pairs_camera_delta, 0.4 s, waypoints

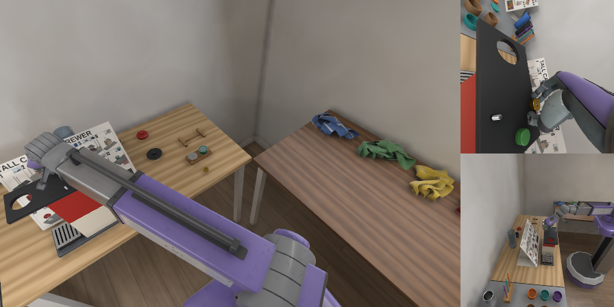R -572 56 736, -2 35 94, -99 -15 4, 28, tips 14 25 121, 25 68 122, 6 69 123, -8 28 65, -17 31 57. Base. Camera 894, 0 -66 -75

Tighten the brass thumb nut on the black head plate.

position x=+0 y=-2 z=+2 rotation rx=-0.2 ry=-32.6 rz=-36.0 grip=-23 thumb thumb_x=+2 thumb_y=+16 thumb_z=-4 index index_x=-2 index_y=-5 index_z=-1 middle middle_x=+0 middle_y=-9 middle_z=-3 ring ring_x=-1 ring_y=+1 ring_z=+7 little little_x=+0 little_y=+0 little_z=+8 | base forward=+0 left=+0 turn_left=+0.0
